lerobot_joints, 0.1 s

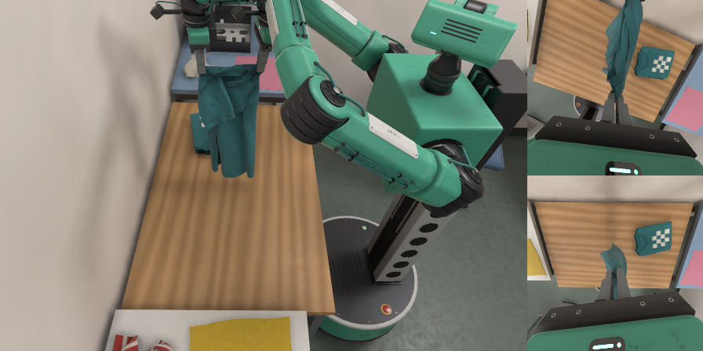R joints 119 18 -94 66 -67 105 41, 657 -95 467, 0 1 -100, 15 -99 -1, 7. L joints 121 0 -84 81 110 -101 93, 498 -119 458, 16 4 -99, 16 -99 -2, 4. Torso joints 626. Base. Camera 555 734 999, -7 -65 -76, -100 4 5
{"right_j1.pos": 118.6, "right_j2.pos": 18.3, "right_j3.pos": -93.5, "right_j4.pos": 66.2, "right_j5.pos": -66.9, "right_j6.pos": 105.0, "right_j7.pos": 41.4, "right_grip.pos": 7, "left_j1.pos": 120.7, "left_j2.pos": 0.3, "left_j3.pos": -83.9, "left_j4.pos": 81.5, "left_j5.pos": 110.2, "left_j6.pos": -101.4, "left_j7.pos": 92.5, "left_grip.pos": 4, "t1.pos": 626.4, "forward.pos": 0.0, "left.pos": 0.0, "turn_left.pos": 0.0}

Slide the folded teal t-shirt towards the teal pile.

{"right_j1.pos": 118.6, "right_j2.pos": 18.3, "right_j3.pos": -93.5, "right_j4.pos": 66.3, "right_j5.pos": -66.9, "right_j6.pos": 104.9, "right_j7.pos": 41.4, "right_grip.pos": 6, "left_j1.pos": 120.8, "left_j2.pos": 0.4, "left_j3.pos": -83.8, "left_j4.pos": 81.5, "left_j5.pos": 110.3, "left_j6.pos": -101.5, "left_j7.pos": 92.6, "left_grip.pos": 0, "t1.pos": 626.5, "forward.pos": 18.2, "left.pos": -53.7, "turn_left.pos": 0.9}
